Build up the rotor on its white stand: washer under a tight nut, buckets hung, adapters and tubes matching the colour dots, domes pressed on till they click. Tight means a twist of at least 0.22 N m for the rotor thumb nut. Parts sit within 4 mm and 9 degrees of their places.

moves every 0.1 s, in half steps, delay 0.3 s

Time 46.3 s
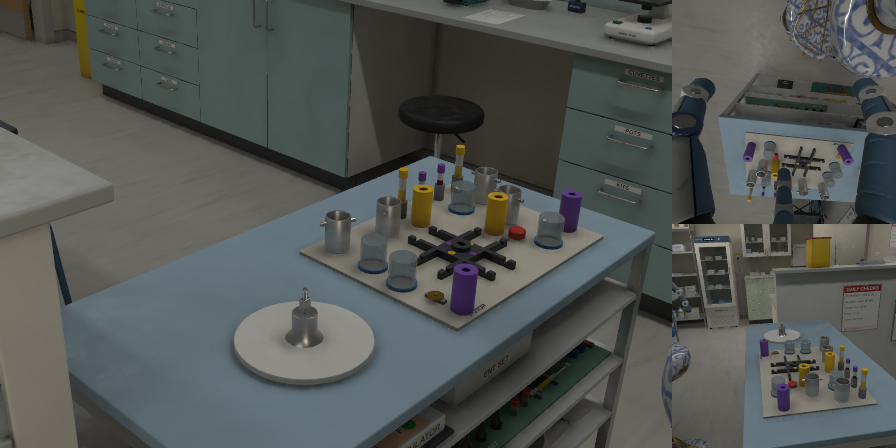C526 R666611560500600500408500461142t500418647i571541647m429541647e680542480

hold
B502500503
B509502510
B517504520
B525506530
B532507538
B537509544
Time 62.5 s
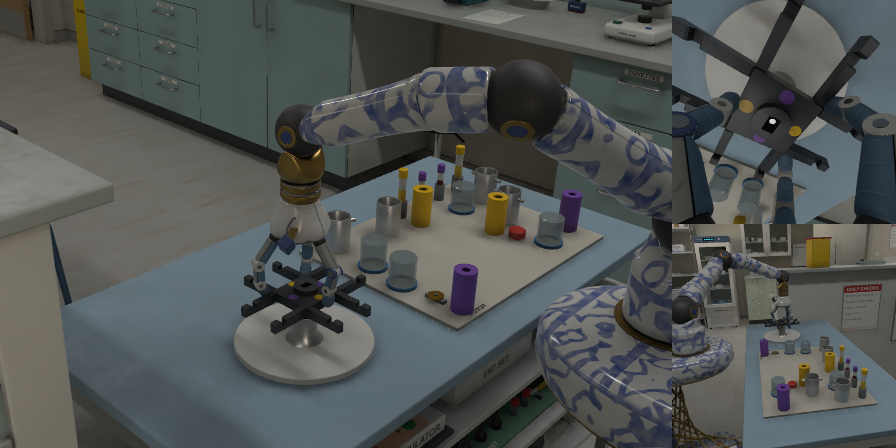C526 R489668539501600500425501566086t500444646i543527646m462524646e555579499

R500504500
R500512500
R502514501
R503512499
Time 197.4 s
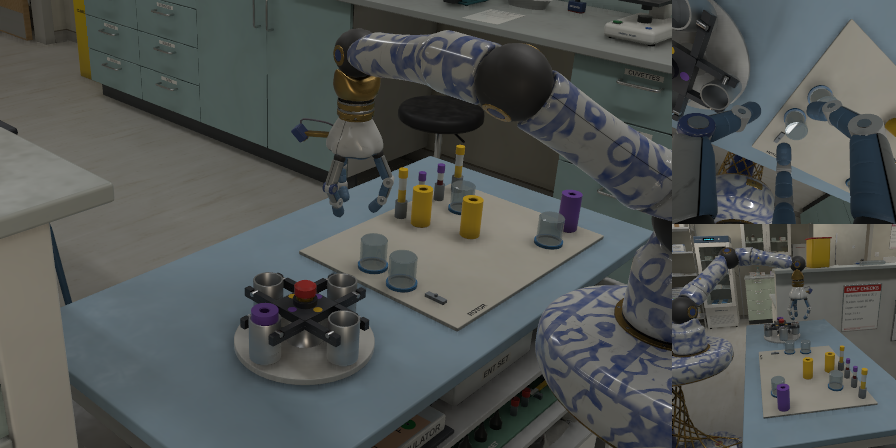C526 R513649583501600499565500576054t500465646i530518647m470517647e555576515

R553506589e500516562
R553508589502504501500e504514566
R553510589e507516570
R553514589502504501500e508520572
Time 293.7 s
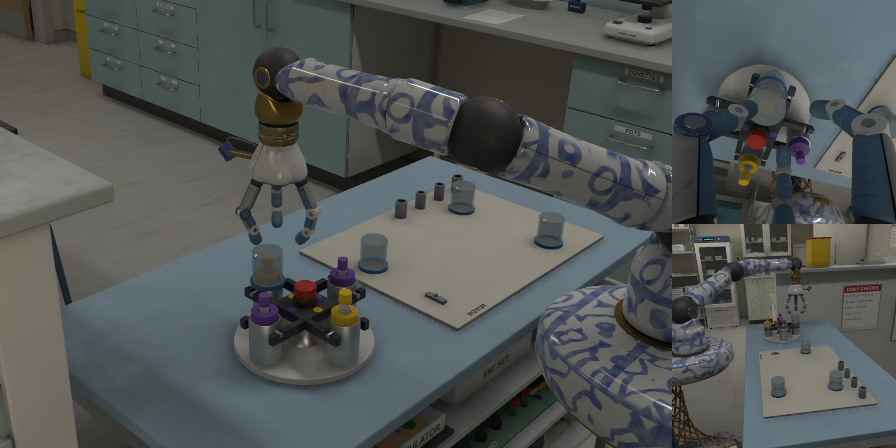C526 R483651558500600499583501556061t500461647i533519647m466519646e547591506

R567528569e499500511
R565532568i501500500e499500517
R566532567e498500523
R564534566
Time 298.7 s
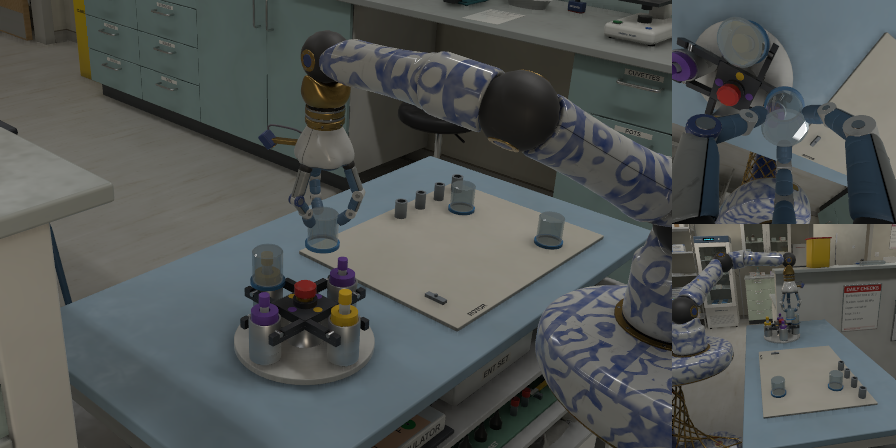C526 R495644552501600501569499572041t500473645i525515646m475515646e554583494

R450498414498490499500
R455506426497490501500
R464514441499492502500e489526495
R480518464499496502500
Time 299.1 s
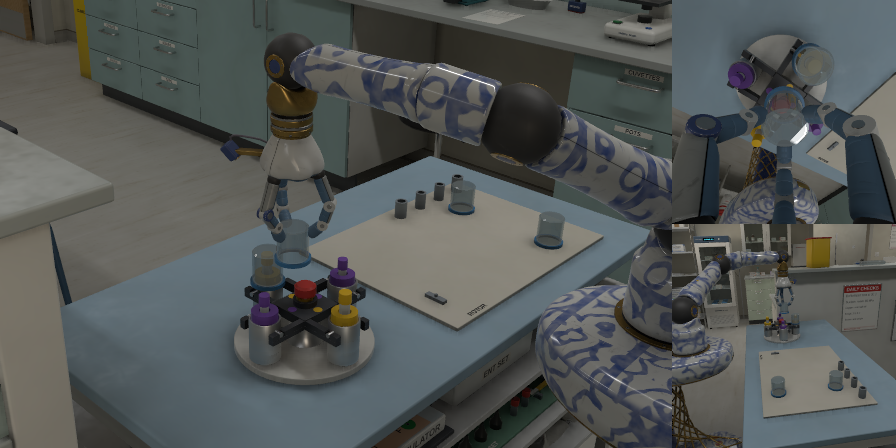C526 R483641533502600501563498578041t500473645i525515646m475515645e553586492

R490518484497498501500
R498510495
R500504500
hold
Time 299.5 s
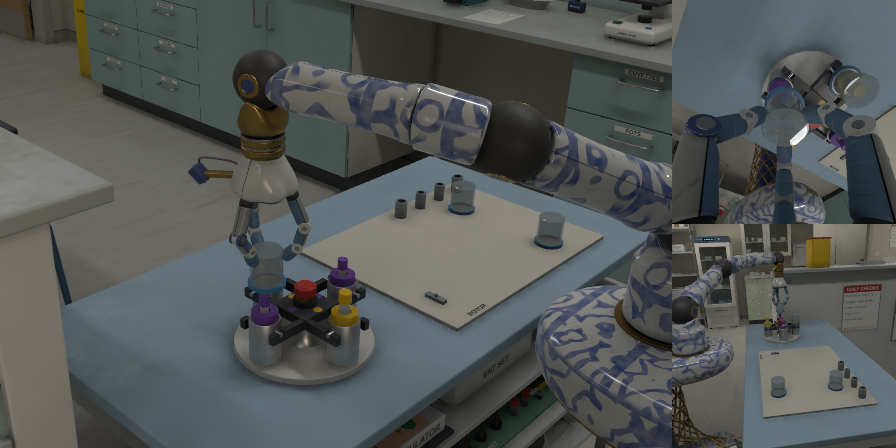C526 R476645522501600501559498581041t500473645i525515646m475515645e551590491

hold
R502506501
R502516501
R500524500502500501500
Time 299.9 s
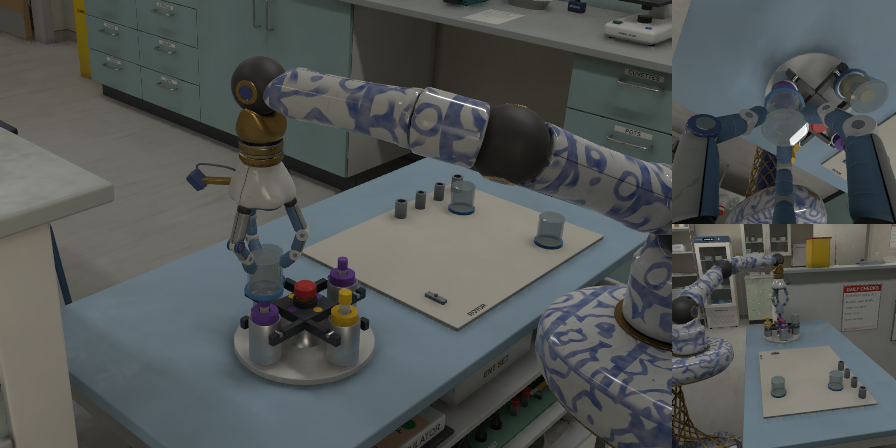C526 R476646521501600500559499581041t500473645i525515646m475515645e551591491

R500526500
R500528500
R500528500
R500522500
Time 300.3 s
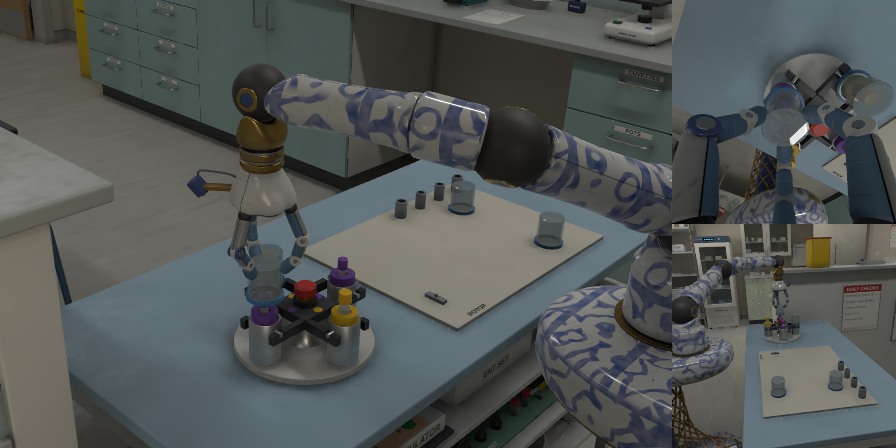C526 R476650521501600501559499581041t500473645i525515646m475515645e551592489

R500514500
R502512501
R502512501
R500510500
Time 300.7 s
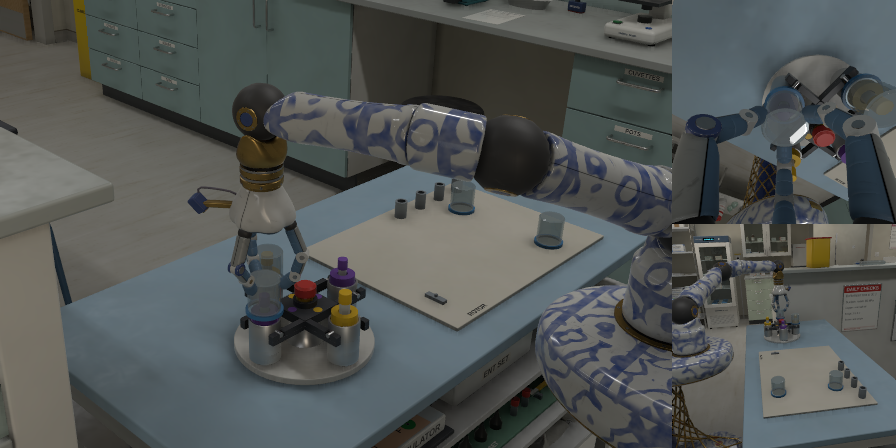C526 R476655521501600501559499581041t500473645i525515646m475515645e551593488

R500508500
R500506500
Rt500531483i460475469m541477469
hold
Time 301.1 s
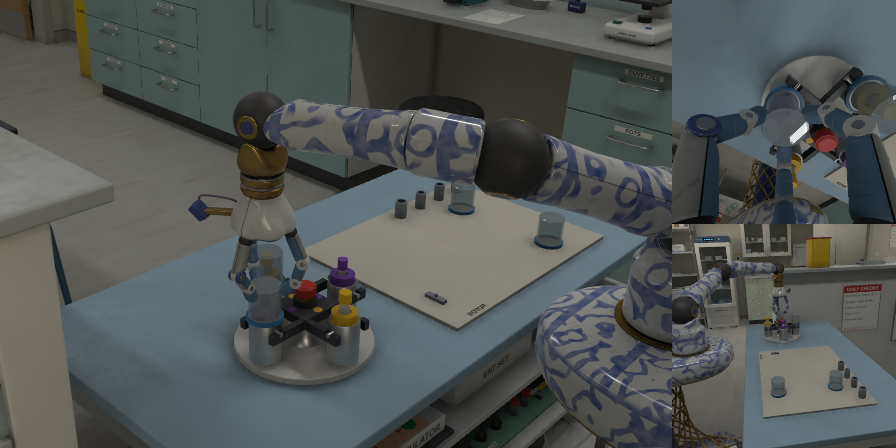C526 R476658521501600501559499581041t500473645i525515646m475515645e551594488

hold
R500506500
R500514500
R500520500
R500526500e495518491
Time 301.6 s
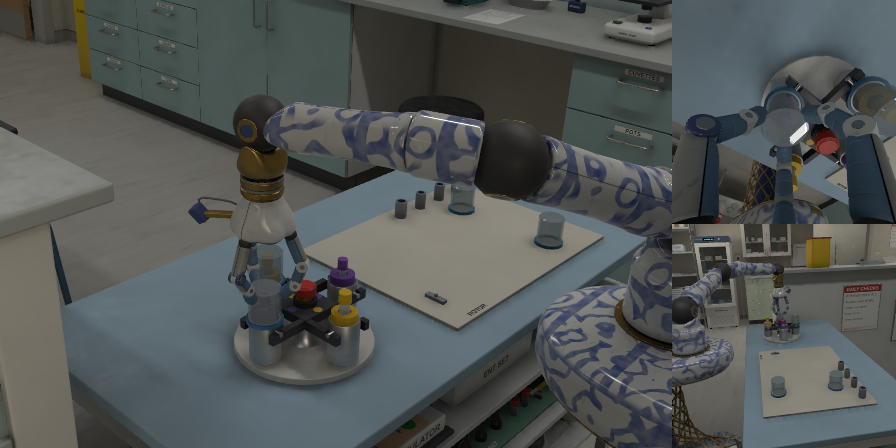C526 R476658521501600501559499581041t500473645i525515646m475515645e551594488

Rt500533482i460477470m540477471e494518493
hold
R499516502
R500506500
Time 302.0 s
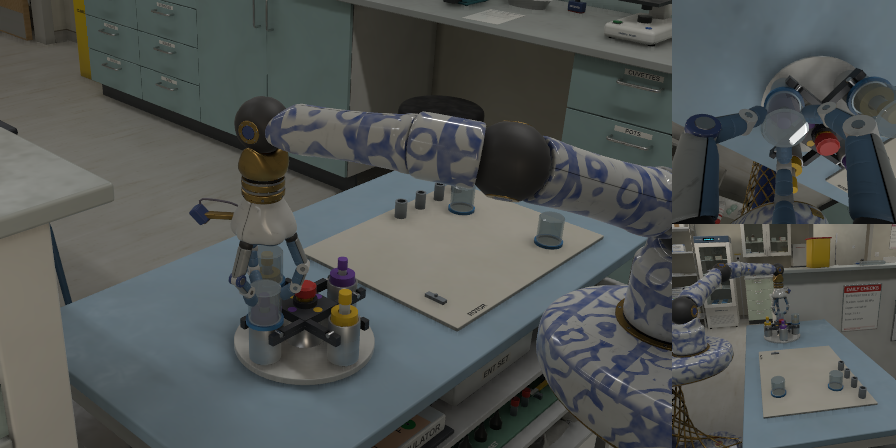C526 R476659521500600501559499581041t500472645i525514645m475514645e550595487

R500496500
R500488500501500498500
R500488500
hold
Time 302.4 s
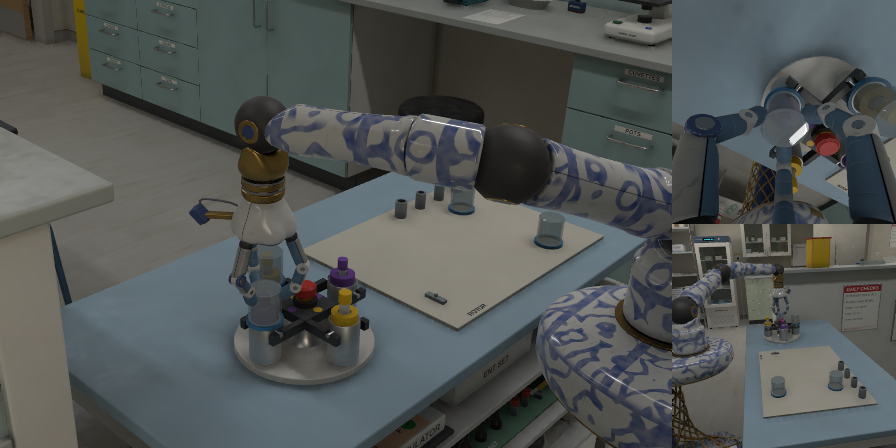C526 R476659521500600501559499581041t500473645i524515645m475514645e551595487

hold
hold
R503498499
R504500497
R504502497
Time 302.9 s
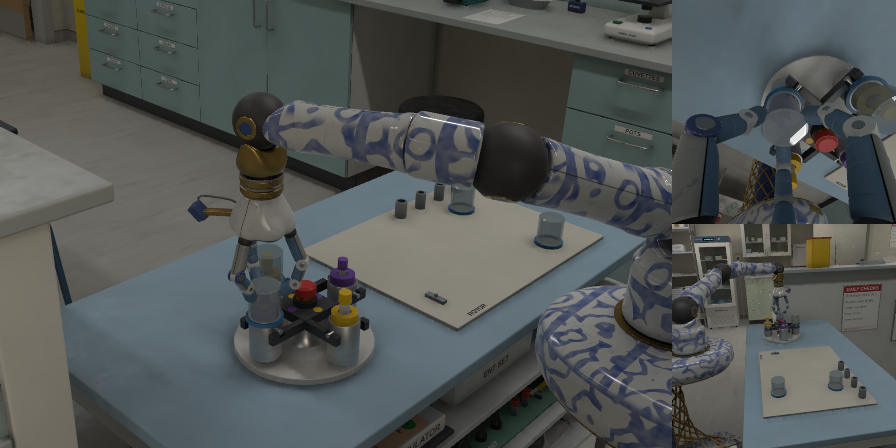C526 R476657521501600501559498581041t500473645i524515645m474514645e551595488

R503504499t500526488i469480480m533482480
R502504501t500509497i488493496m513493496
Rt500499500i500500501m500500501
R500498500t500499500i501501500m499500500
